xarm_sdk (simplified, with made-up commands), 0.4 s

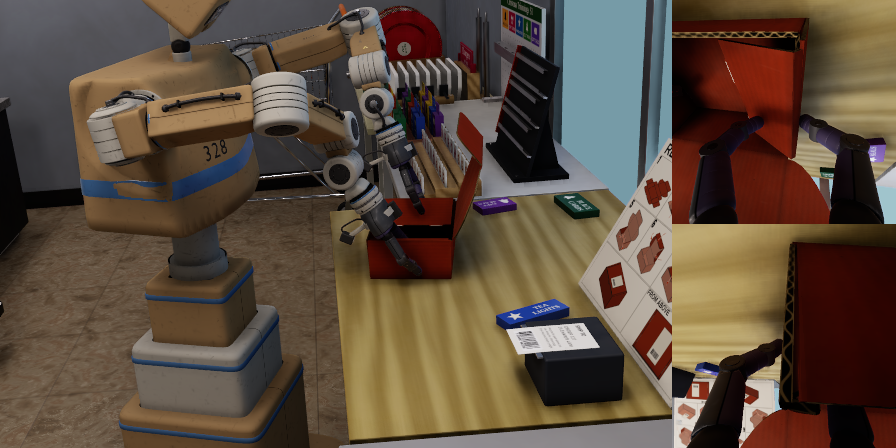R 498 -78 24, 55 3 -84, -10 99 -3, 2, tips 0 -6 144, 0 13 144. L 468 142 72, 39 -14 -91, -10 98 -19, 40, tips 0 25 144, 0 -32 146. Base. Camera 807 -1560 669, -28 90 -34, 96 27 -7
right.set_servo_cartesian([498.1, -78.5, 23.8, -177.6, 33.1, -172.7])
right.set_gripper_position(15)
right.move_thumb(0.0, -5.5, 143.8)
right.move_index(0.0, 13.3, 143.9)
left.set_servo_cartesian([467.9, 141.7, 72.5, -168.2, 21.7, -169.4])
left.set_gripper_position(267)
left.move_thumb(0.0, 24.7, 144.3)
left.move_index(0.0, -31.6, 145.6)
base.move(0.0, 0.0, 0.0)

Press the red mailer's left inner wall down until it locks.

right.set_servo_cartesian([497.8, -79.7, 20.8, -177.5, 32.7, -172.6])
right.set_gripper_position(0)
right.move_thumb(0.0, 20.7, 127.1)
right.move_index(0.0, -24.9, 118.3)
left.set_servo_cartesian([469.9, 143.2, 56.1, -179.1, 27.2, -173.5])
left.set_gripper_position(117)
left.move_thumb(0.0, 14.7, 142.8)
left.move_index(0.0, -18.4, 143.1)
